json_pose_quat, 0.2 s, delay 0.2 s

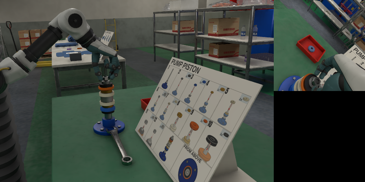R 487 -293 1006, 0 -1 -100, 100 8 0, 24, tips 14 27 125, 24 66 125, 6 65 125, -10 41 61, -21 40 55. Base. Camera 240 -1144 1209, 38 88 -29, 91 -40 -4
{"arm": {"position": [0.487, -0.293, 1.006], "rotation": [0.002, 0.678, 0.735, -0.005], "gripper": 0.024, "thumb": [0.014, 0.027, 0.125], "index": [0.024, 0.066, 0.125], "middle": [0.006, 0.065, 0.125], "ring": [-0.010, 0.041, 0.061], "little": [-0.021, 0.040, 0.055]}, "base": [0.000, 0.000, 0.000]}

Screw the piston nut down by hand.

{"arm": {"position": [0.486, -0.292, 1.006], "rotation": [-0.001, 0.291, 0.957, 0.000], "gripper": 0.018, "thumb": [0.015, 0.032, 0.124], "index": [0.024, 0.061, 0.125], "middle": [0.006, 0.062, 0.125], "ring": [-0.010, 0.040, 0.066], "little": [-0.021, 0.039, 0.059]}}
